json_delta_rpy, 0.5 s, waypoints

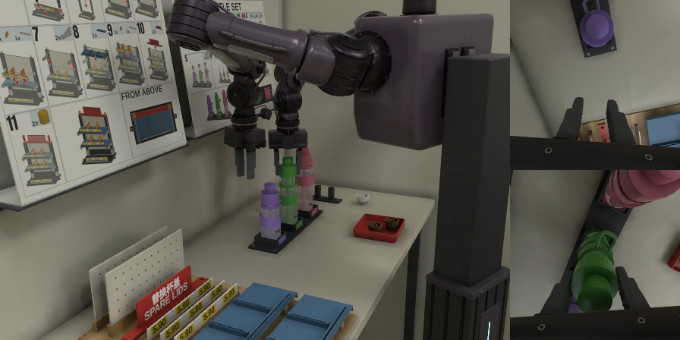R 463 22 187, 1 0 -100, -61 -79 -1, 50. L 403 223 234, 0 1 -100, -100 -8 0, 28. Base. Camera -659 1030 632, 75 -59 -28, -63 -78 -3

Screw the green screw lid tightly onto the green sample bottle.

{"right": {"position": {"x": 0.5, "y": 0.5, "z": -13.9}, "rotation": {"roll": 0.1, "pitch": 0.2, "yaw": -17.4}, "grip": 0.36}, "left": {"position": {"x": 0.8, "y": 0.0, "z": -0.5}}, "base": {"forward": -0.2, "left": -0.1, "turn_left": 0.0}}
